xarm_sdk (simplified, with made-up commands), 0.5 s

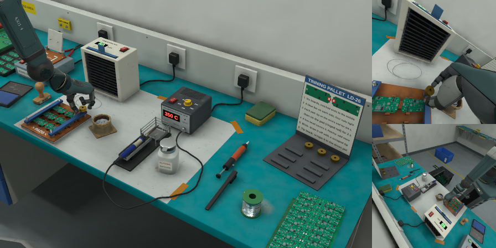R 467 168 50, -1 15 -99, 99 15 1, 17, tips 15 25 124, 15 69 125, 6 44 70. Base. Camera 365 -1133 917, 27 76 -60, 94 -34 0
arm.set_servo_cartesian([467.2, 168.5, 49.7, 179.5, -8.5, 98.6])
arm.set_gripper_position(148)
arm.move_thumb(14.9, 24.9, 124.2)
arm.move_index(15.0, 69.2, 125.0)
arm.move_middle(6.4, 44.0, 70.3)
base.move(0.0, 0.0, 0.0)

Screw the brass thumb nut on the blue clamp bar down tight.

arm.set_servo_cartesian([467.6, 170.3, 49.2, 179.8, -1.7, 108.0])
arm.set_gripper_position(150)
arm.move_thumb(15.1, 25.4, 124.2)
arm.move_index(14.7, 69.2, 125.0)
arm.move_middle(6.4, 43.8, 73.8)
